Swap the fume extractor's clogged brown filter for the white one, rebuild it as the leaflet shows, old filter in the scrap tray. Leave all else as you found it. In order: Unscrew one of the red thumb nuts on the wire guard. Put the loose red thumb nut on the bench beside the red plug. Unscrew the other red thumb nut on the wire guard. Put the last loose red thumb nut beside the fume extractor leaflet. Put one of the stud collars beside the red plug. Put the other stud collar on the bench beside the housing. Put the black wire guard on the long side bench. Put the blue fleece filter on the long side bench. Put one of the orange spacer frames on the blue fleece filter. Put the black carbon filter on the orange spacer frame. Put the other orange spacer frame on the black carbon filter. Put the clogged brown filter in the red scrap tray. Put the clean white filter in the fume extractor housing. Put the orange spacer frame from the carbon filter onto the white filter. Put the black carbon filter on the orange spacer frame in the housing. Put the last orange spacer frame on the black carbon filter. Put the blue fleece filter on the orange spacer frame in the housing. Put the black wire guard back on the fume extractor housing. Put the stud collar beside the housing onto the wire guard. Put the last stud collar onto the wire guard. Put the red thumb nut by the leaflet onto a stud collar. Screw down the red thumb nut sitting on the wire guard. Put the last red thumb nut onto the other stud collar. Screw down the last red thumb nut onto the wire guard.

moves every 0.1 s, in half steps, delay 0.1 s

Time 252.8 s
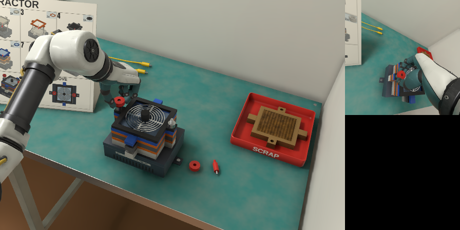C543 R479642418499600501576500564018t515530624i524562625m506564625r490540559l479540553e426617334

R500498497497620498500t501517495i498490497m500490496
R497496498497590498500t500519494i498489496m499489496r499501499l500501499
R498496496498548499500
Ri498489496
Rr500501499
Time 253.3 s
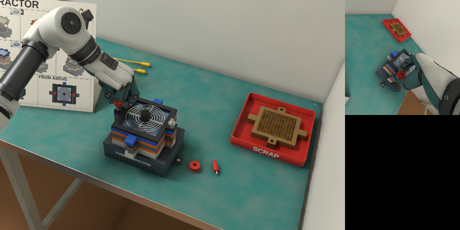C543 R479642418500600500599500487018t515530624i524562625m506564626r490542557l478542551e413619357

hold
R497496498500500500500
hold
hold
R497496498
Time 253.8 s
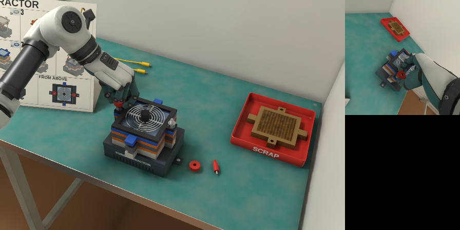C543 R479642418500600500599500485018t515530624i524562625m506564626r490543556l478542551e413619358

R497496498500496500500t500515495i498491497m500491496
R497496498500486500500t500506499i499497499m500497499
R496496495500472500500t500499500i500501500m500501500
R498498496500438500500t500497500i500503500m500503500
R498498496500404500500t499495500i500504500m500505500
R500496497501382498500t498492500i500508500m500507500r500498503l500500502
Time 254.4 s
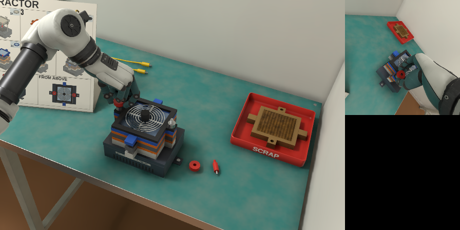C543 R479642418499600500600501504022t516528624i524565626m506566626r490543556l478542551e414620352

R498494499501374498500t499495500i500508500m500505500r500498506l500499504
R497494500503378500500i500505499r500498506l501498506
R496494502502382501500i500501500r500500503
R495494504502388501500i500499500m500499499r500500502l500500503
R497494505502394501500t500501500r500500502l500500502
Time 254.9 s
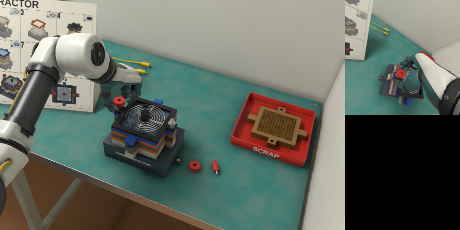C543 R479642417500600498551501586036t515522624i524573625m506572626r490540562l479540556e434612326

R498492503504394501500i500499500
R498492503504398501500r500500502
R497492500503398502500t500504500i500496500m500497500r500500502l501499501
R498492503503396502500t500505500i500494500m500496500r500500502
R498492503502392501500t500505500m500496500
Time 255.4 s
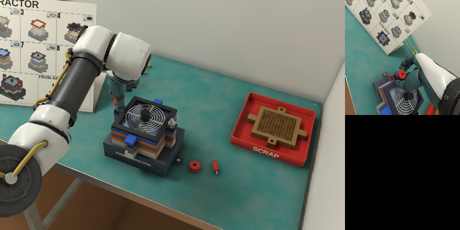C543 R479642417500600499467502594033t515523624i524571626m506571625r490540565l479540559e449600328

R495494504502406501500t500504500i500494500m500495500
R496494502502430501500t500504500i500494500m500496500
R497494500502476501500t500499500i500494500m500496500
R498494499500526500500i500499500m500498500
R500496497501568498500t499509498i499496499m500497499r500500499
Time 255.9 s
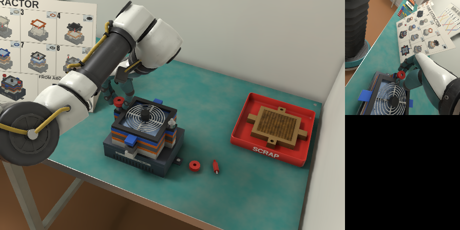C543 R479642418500600500416500555022t516526625i524563626m506565625r490540566l479539559e450599348

R500496497501590498500t501518495i498493497m500495497r500500497l500500498
R498496499501602498500t502522493i498489496m500491496
R497496500500602500500t502519494m500490496r500500497l501500497
R497494500503598500500i498488496m499488496r500500497
R499494502501598498500l501501497
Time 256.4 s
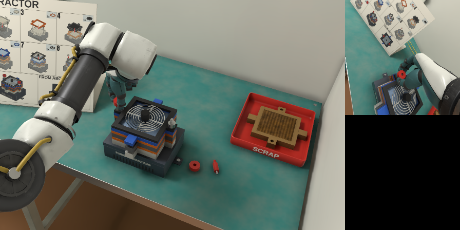C543 R479642418500600499474501596018t515530624i524563625m507565625r490540563l479539557e449600327

R499496502501602498500t503518495r500500497
R499496502501602498500r500500497l500500498
R498496499501606498500l500500498
R500496500498612499500m500490496r500501497l500500498
R500496500498616499500
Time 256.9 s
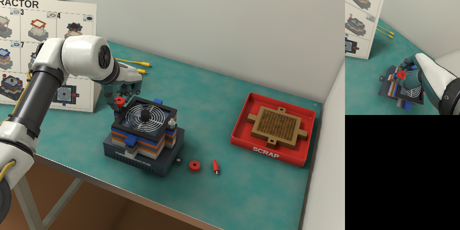C543 R479642418499600501557500582018t515530624i524562625m506564625r490540559l479540554e433613327

R498496499498620499500l500501499
R500496497497620498500t501517494i498490497r499501499l500501499
R500496497497606498500t501512497i498493498m500494498r500501499
R497494498497552498500t500503500i500498500m500498500r500500501l500499500
R498494496498490499500t500499500i500502500m500502500r500499501
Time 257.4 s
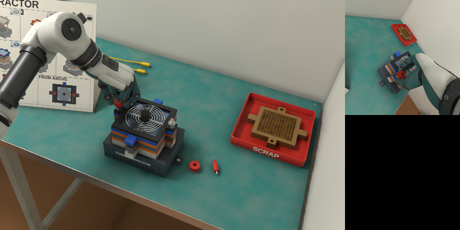C543 R479642418500600501600500498019t516529624i524562626m506564625r490541557l478541552e413620354

R499496494500432500500t500497500i500503500m500503500
R498496496500396500500t500494499i500508499m500507499r500500501l501500501
R498496499500380500500t498493499i499509499r500500503l501500502
R497496500500378500500t499495500m500504500r500500504l500500504
R496496502502380501500t499498500i499502500l500499504
